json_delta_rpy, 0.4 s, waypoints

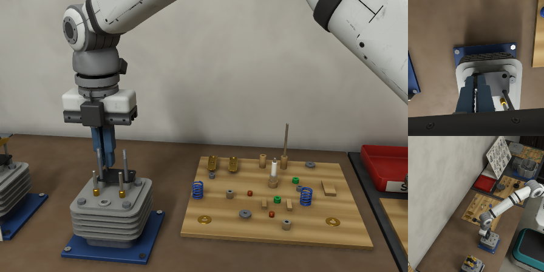R 475 535 130, 0 0 -100, 1 -100 0, 4. Base. Camera -137 285 450, 91 12 -40, 13 -99 0

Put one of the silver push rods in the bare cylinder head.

{"arm": {"position": {"x": -0.8, "y": -0.3, "z": -0.3}, "grip": 0.17}, "base": {"forward": -0.2, "left": 0.0, "turn_left": 0.0}}
